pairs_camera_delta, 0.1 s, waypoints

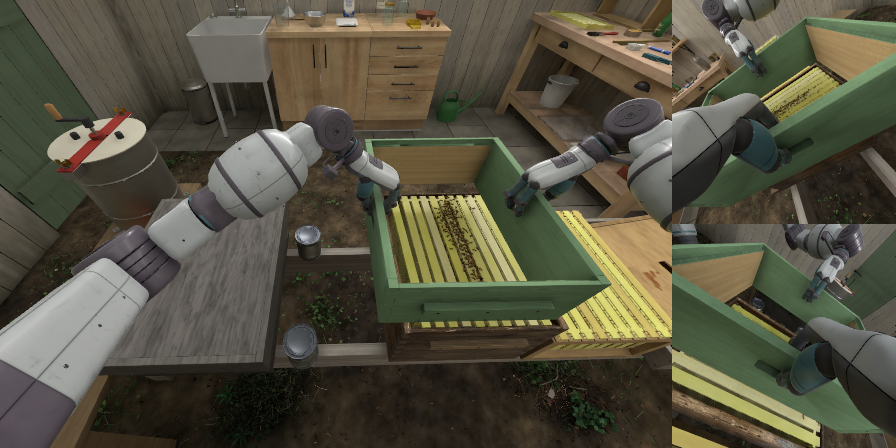R 498 -41 699, -2 66 75, -100 0 -3, 4, tips 22 51 152, 31 75 154, 6 76 154. L 103 -37 694, 1 66 75, -100 3 -1, 7, tips 21 -48 152, 28 -75 154, 5 -76 153. Base. Head 0 49. Camera 1419, 0 -66 -75

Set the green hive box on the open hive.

R: position x=+63 y=+7 z=+10 rotation rx=+0.3 ry=+1.5 rz=-1.3 grip=-4 thumb thumb_x=+2 thumb_y=+32 thumb_z=-15 index index_x=-2 index_y=-21 index_z=-9 middle middle_x=+0 middle_y=-12 middle_z=-5 | L: position x=+63 y=+9 z=+11 rotation rx=+0.6 ry=-0.7 rz=-0.1 grip=-7 thumb thumb_x=+3 thumb_y=-33 thumb_z=-15 index index_x=+1 index_y=+24 index_z=-10 middle middle_x=+1 middle_y=+10 middle_z=-4 | base forward=+0 left=+0 turn_left=-0.1 | head pan=-0.3 tilt=+0.1
